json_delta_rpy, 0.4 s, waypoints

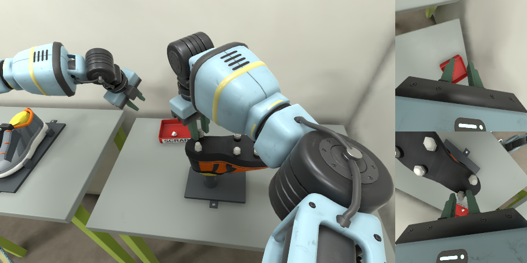R 488 63 215, 0 0 -100, -97 26 0, 25. L 544 360 153, 41 9 -91, 91 -3 41, 30. Base. Camera 168 -192 638, 54 44 -72, 56 -82 -9

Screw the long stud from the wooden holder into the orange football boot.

{"right": {"position": {"x": 0.0, "y": 0.2, "z": 0.7}, "rotation": {"roll": -0.5, "pitch": 0.0, "yaw": 54.4}}, "left": {"position": {"x": 0.0, "y": 0.1, "z": 0.0}}}
